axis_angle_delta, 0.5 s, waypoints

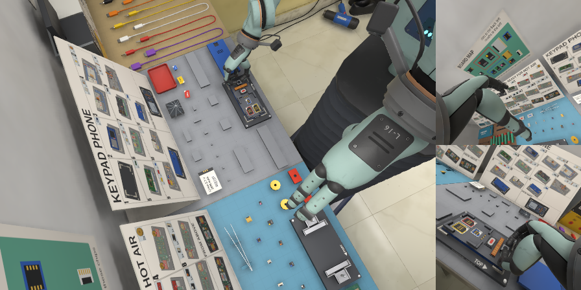R 243 -357 24, 9 33 -94, 95 -33 -3, 3, tips 15 27 91, 15 48 92, 5 36 59. L 471 -29 463, 0 0 -100, -100 0 0, 81, tips 13 10 103, 18 -89 104, 3 -90 105. Base. Camera 614 -52 799, -23 -25 -94, -71 70 -1

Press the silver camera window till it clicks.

right position: 0.0 0.0 0.0; gripper: 0.8; thumb: 0.0 -0.3 0.0; index: -0.1 0.5 0.0; middle: 0.0 0.0 0.2
left position: 0.0 0.0 0.0; rotation: -0.69 -0.72 0.01 0.1
